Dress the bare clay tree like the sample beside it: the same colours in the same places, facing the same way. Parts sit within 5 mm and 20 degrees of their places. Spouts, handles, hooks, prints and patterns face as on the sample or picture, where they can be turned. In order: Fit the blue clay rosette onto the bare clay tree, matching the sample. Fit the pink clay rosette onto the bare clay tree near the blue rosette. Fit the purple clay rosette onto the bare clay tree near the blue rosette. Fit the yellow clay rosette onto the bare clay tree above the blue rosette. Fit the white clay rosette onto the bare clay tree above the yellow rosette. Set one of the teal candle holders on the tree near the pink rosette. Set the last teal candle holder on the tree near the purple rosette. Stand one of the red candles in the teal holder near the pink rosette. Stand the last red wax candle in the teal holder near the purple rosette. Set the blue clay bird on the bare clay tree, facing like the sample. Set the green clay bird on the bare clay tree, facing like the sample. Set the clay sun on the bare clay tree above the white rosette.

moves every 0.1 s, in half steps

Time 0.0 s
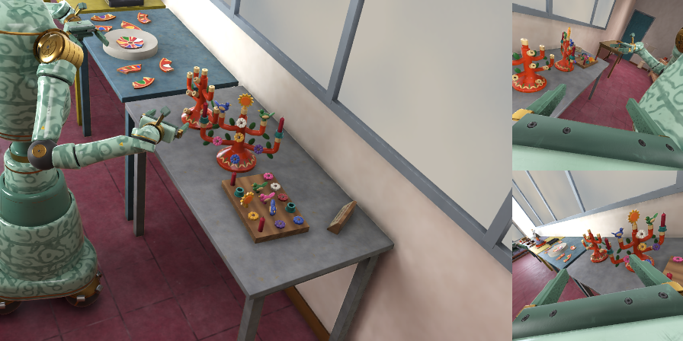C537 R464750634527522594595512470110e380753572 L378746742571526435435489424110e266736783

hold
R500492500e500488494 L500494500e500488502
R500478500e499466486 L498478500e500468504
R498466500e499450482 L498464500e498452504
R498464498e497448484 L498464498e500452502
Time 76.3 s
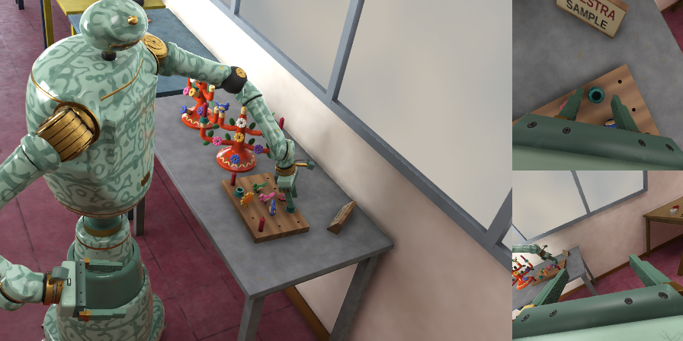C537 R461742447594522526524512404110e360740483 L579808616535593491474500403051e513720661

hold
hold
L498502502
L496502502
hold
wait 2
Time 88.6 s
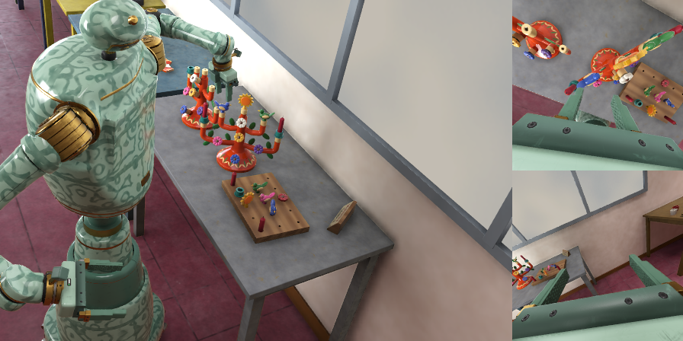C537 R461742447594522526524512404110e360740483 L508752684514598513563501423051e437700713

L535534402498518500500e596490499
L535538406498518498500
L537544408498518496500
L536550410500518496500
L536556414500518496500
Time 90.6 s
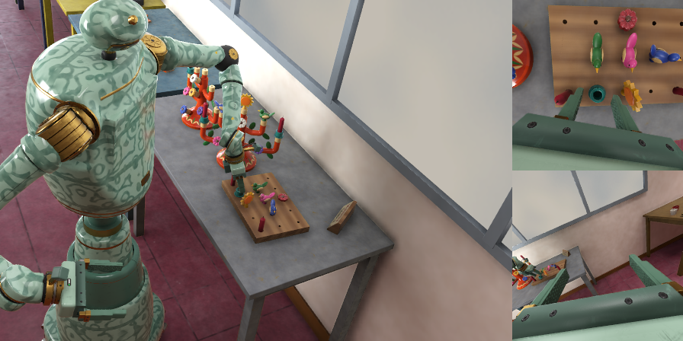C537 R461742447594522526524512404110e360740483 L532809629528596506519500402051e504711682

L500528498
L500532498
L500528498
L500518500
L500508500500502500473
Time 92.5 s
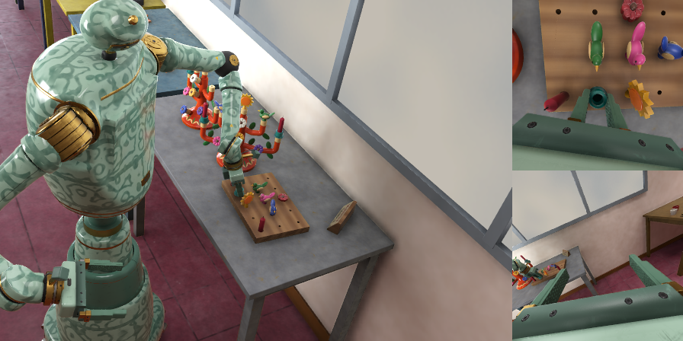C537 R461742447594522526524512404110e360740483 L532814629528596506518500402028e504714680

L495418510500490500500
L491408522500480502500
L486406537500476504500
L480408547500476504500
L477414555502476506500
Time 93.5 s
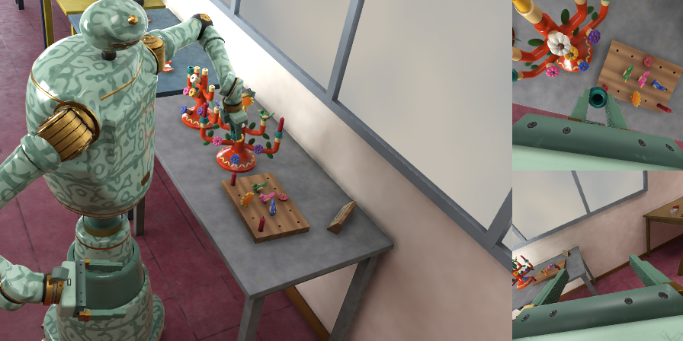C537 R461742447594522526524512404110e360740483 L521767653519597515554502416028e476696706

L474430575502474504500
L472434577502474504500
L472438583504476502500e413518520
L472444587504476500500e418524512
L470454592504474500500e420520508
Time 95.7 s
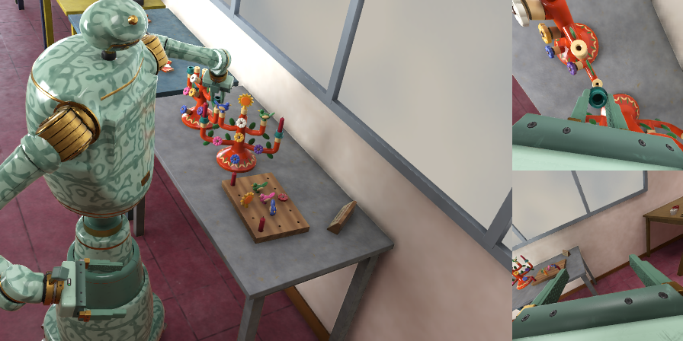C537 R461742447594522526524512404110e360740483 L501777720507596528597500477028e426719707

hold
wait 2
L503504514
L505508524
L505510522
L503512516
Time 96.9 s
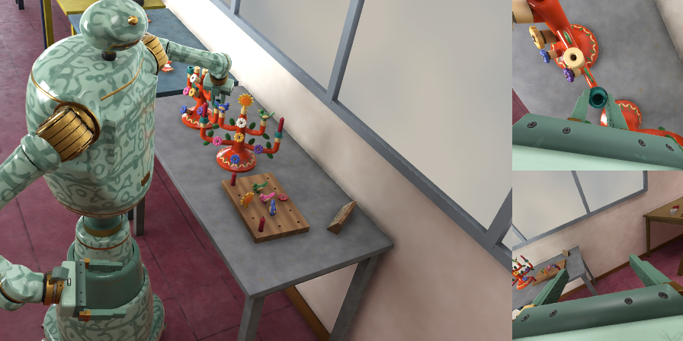C537 R461742447594522526524512404110e360740483 L502783725507596528597500477028e427721706

L500518500
hold
L500502500
hold
hold
L500500500500500500523
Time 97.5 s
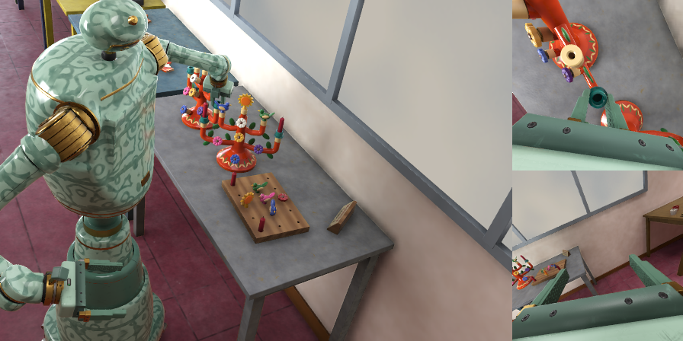C537 R461742447594522526524512404110e360740483 L502785725507596528597500477029e427721706

hold
L500498500
hold
hold
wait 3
L500470498498504500500e494496500
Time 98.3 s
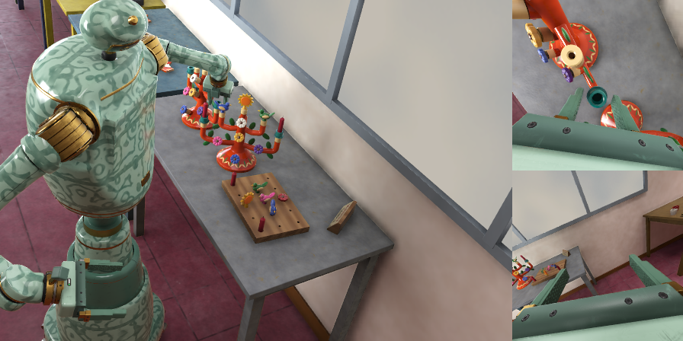C537 R461742447594522526524512404110e360740483 L502785725507596528597500477051e427721706

L498436496498508500500e490486502
L495416484498516500500e484476505
L492408468496522502500e484470507
L492408450494526502500e486468507
L493416434492530502500e492468506
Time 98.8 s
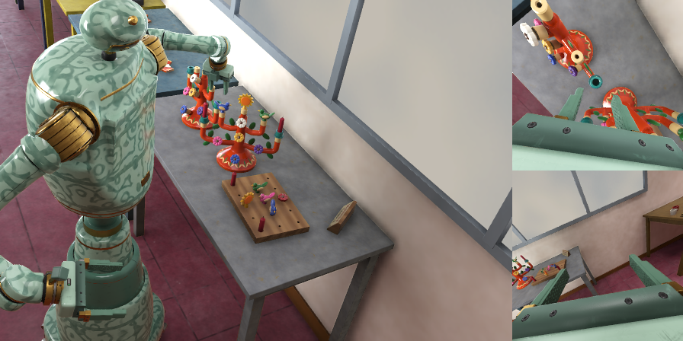C537 R461742447594522526524512404110e360740483 L501762718511597524592499461051e423715707

L498434418492532504500e504468510
L505450404492534504496e517468513
L513468395492536504500e537474512
L521486393492536504496e549480514
L529502392494534502496e567482513
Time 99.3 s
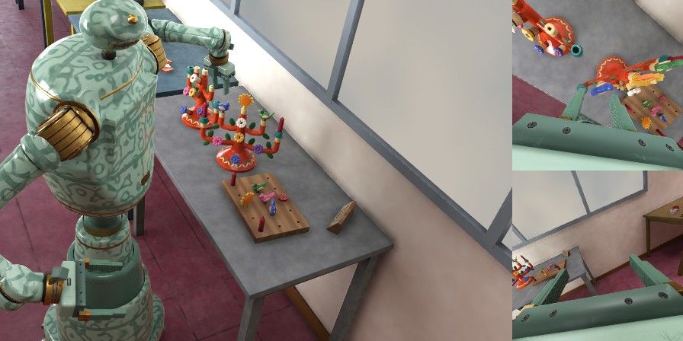C537 R461742447594522526524512404110e360740483 L504750692514598514575498434045e429708711

L533514394496534502496e577482512
L537520396496532500496e584480508
L539528400496530500500e594478501
L541532402498530498500
L541536404498530498500
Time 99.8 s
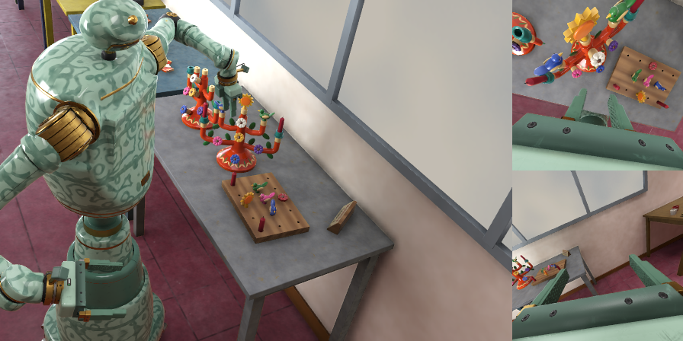C537 R461742447594522526524512404110e360740483 L515757665517598507553497415039e455701712

L543540406498528498500
L543540408498528496500
L543542408500528496500
L543544408500528496500
L544546410500528496500
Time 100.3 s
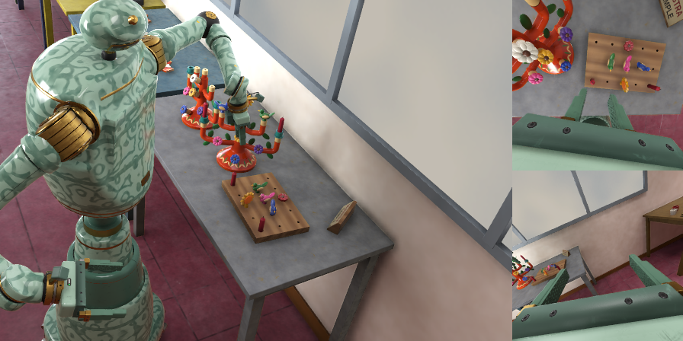C537 R461742447594522526524512404110e360740483 L527768639521598503528497404039e487691700

L546548410500528494500
L546548410500528494500
L544548410500528494500
L542548410500528492500
L542550410500528492500
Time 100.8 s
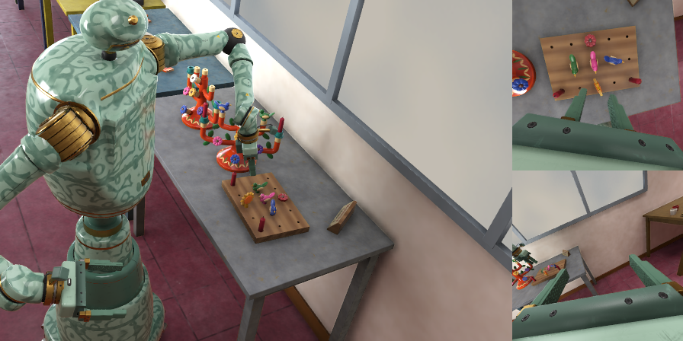C537 R461742447594522526524512404110e360740483 L540781615525597498503497400039e509695678

L542550410500530492500
L538552412500532492500
L534556412500532492500
L532560418500534492500
L523560439500532492500
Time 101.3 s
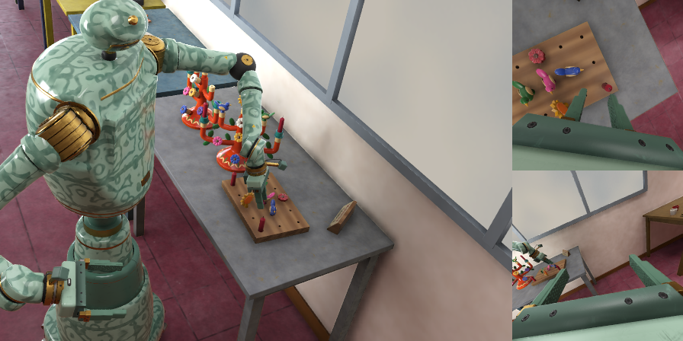C537 R461742447594522526524512404110e360740483 L550796591529595491473499404039e518706656

L514554459500526494500
L507532480500514496500
hold
hold
L500500502
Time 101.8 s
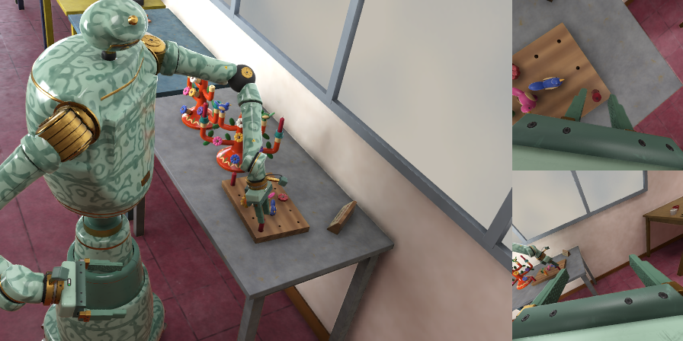C537 R461742447594522526524512404110e360740483 L552804585531594488462500408039e518711650

hold
hold
L500516500
L500534500
L500536500
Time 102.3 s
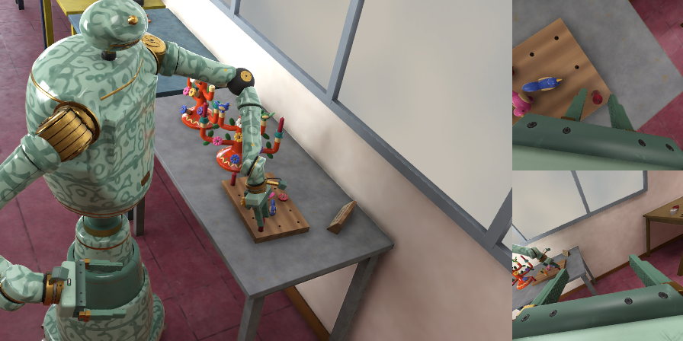C537 R461742447594522526524512404110e360740483 L552809586531594488462500408039e518714649

L500532500500502500500
L500520500
L498510500500500500474
hold
L500498500
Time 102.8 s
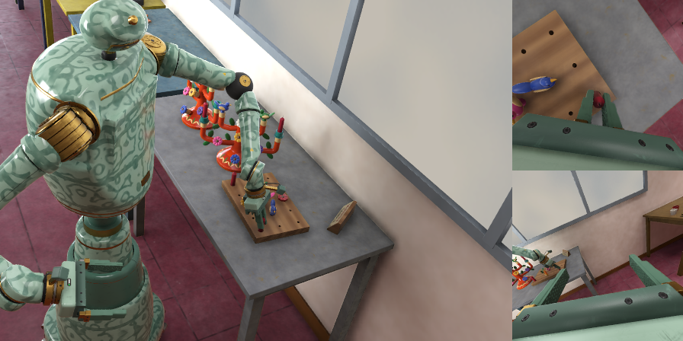C537 R461742447594522526524512404110e360740483 L552813585531594487461500408016e517717647

hold
hold
L500498502500500500496
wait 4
L498498500
hold
hold
L500500500
hold
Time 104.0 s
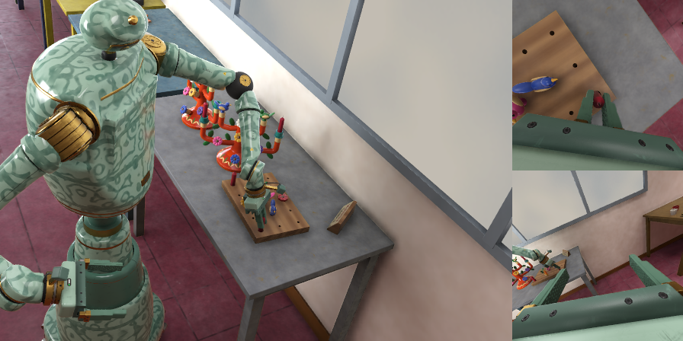C537 R461742447594522526524512404110e360740483 L552812585531594488461500408016e517717647

L498484500
L498456500
L496430510498494502500
L489414527498482504500
L482410545500476506500
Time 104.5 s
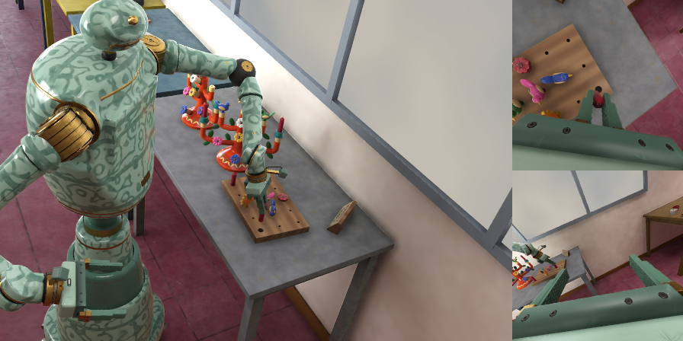C537 R461742447594522526524512404110e360740483 L550796589530595489469499405016e518708654

L477416559500476508500
L473422571500478508500
L470428578500478508500
L468432580498478510500
L466436582498478510500e456458576
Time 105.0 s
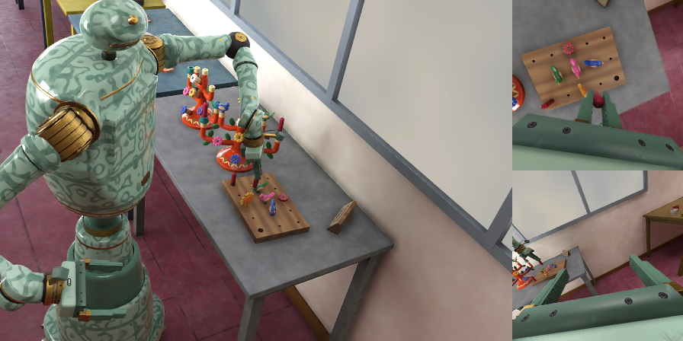C537 R461742447594522526524512404110e360740483 L542775609526596493490496401016e511694674

L466438584500480508500e448464577
L464442586500480508500e440470577
L464446588500478508500e432482577
L464448590500478506500
L463450592500478506500
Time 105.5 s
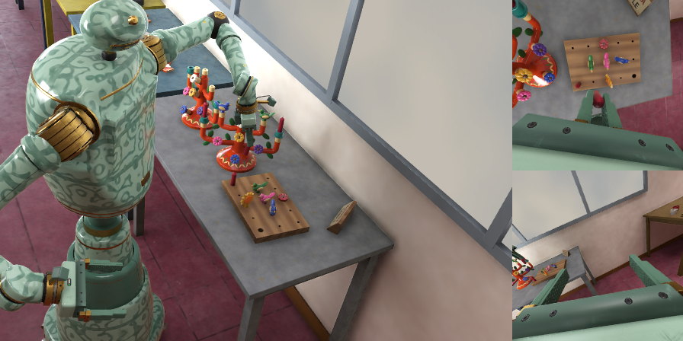C537 R461742447594522526524512404110e360740483 L532760633521598497509495401016e492688696

L463454592502478506500
L463456592502480506500
L463460594502480506500
L461462596502478504500
L461466596502478504500
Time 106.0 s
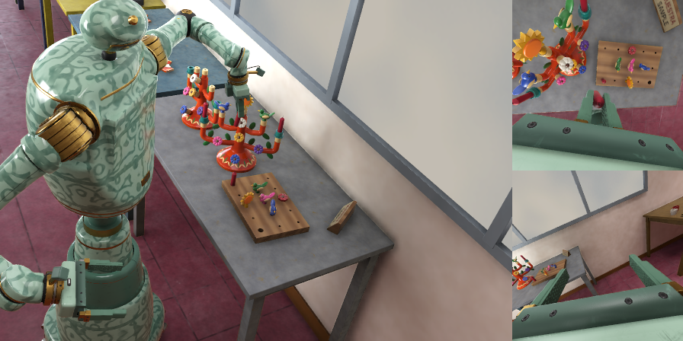C537 R461742447594522526524512404110e360740483 L522748658518598501529495404016e465696710

L461468598502478504500
L461470600502478504500e414542508
L461474602502478504500e420538502
L461478602504478502500e424530498
L461482602504478502500e428522496
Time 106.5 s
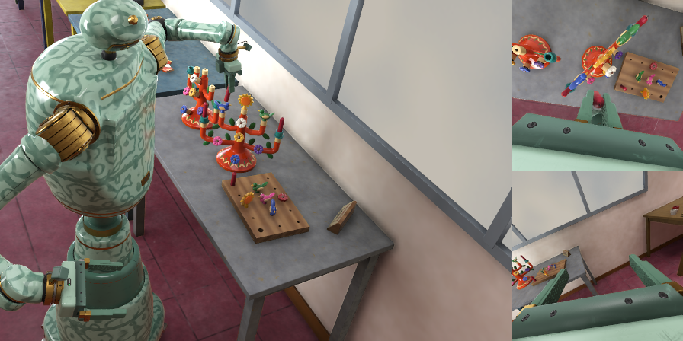C537 R461742447594522526524512404110e360740483 L510741685516599505548497412016e441707712

L461484602504478502500e436516493
L459486604504478500500e441518489
L459490604504478500500e445514489
L459494604504478500500e455512488
L461496606506478500500e465518488
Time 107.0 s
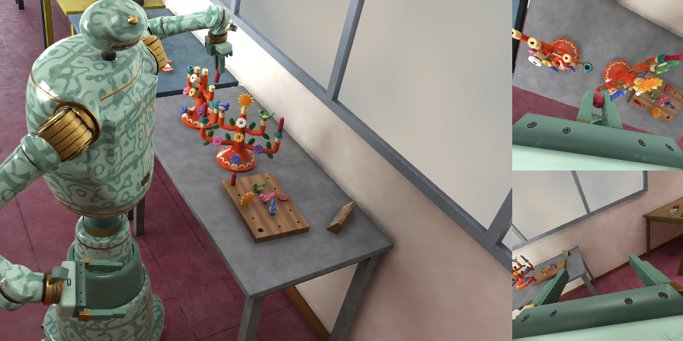C537 R461742447594522526524512404110e360740483 L499738713515598511564499424016e425712709

L461500606506478498500e473520487
L461504606506478498500e479526487
L459508604506478498500e491528488
L461512604506478498500e500530490
L461516606506478498500e510532492
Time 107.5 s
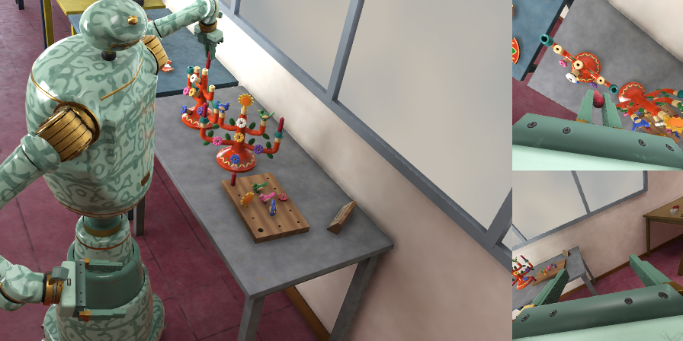C537 R461742447594522526524512404110e360740483 L488740741514597517579500438016e421719706

L461518606508478498500e518534491
L461522604508478498500e530536493
L463528602508478498500
L463534600508478498500
L465538598508476498500
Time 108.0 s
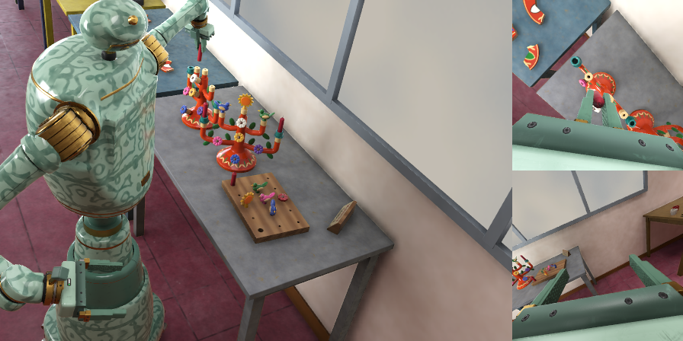C537 R461742447594522526524512404110e360740483 L478748768512596525590500455016e429727704

L467546594508476498500
L466554590510476498500
L472560573510476498500e520500503
L479562551506478498500e518504501
L489548529504484500500
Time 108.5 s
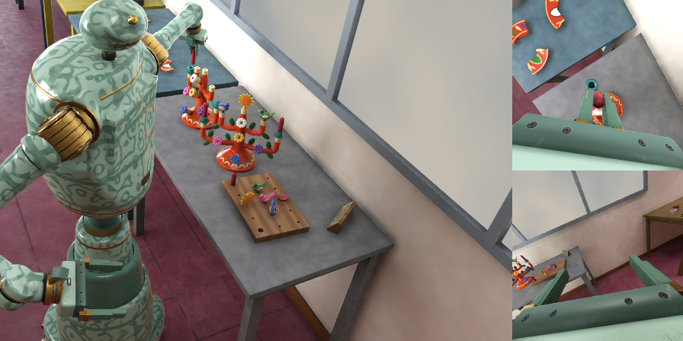C537 R461742447594522526524512404110e360740483 L470764787508595531597499475016e436727706

L495522512
L498504504502498500500
hold
hold
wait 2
L502500500
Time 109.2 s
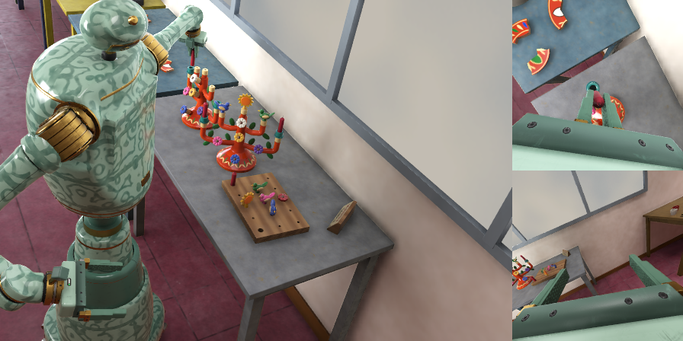C537 R461742447594522526524512404110e360740483 L470766788508594532597500477016e436727706

hold
hold
hold
L496504506
L491510514
L491514514
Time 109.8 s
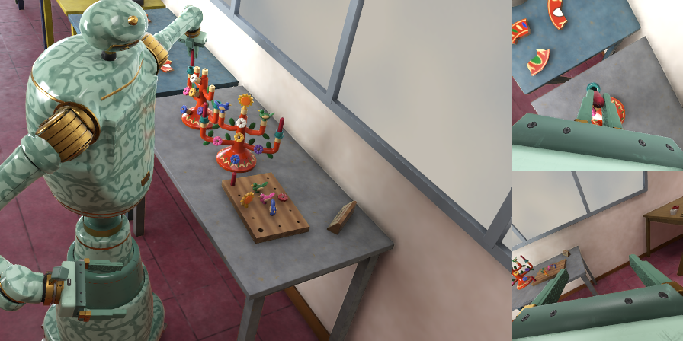C537 R461742447594522526524512404110e360740483 L469767789508594532597500477016e437726706

L495514510
L498514504
L500514500
L500516500
L500518500
